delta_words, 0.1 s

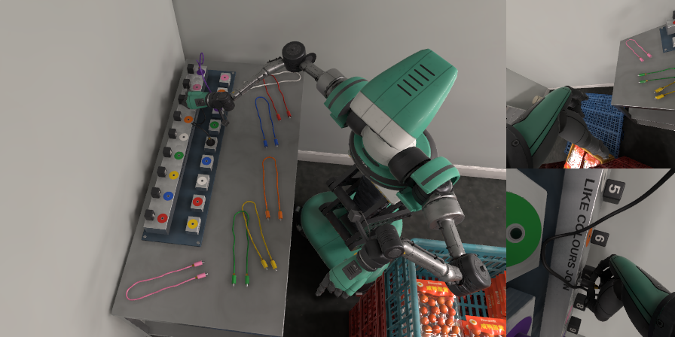R -296 1325 1166, -36 45 81, -92 -3 -39, 1, tips 15 35 106, 18 58 108, 6 45 63, -10 43 56, -22 41 51. L 203 1096 302, 0 100 0, 86 0 51, 72, tips 15 12 123, 16 -105 124, 6 -43 74, -10 -40 66, -22 -39 60. Base. Camera 1412, -2 86 52, 100 2 0

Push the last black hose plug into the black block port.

R down 15 away 1 tipnear 1 tipleft 2 close 1t506526481i506474479m500500500r500500500l500500500 L left 2 tipaway 0 close 1t500500500i500500500m500500500r500500501l500500500 B500500500
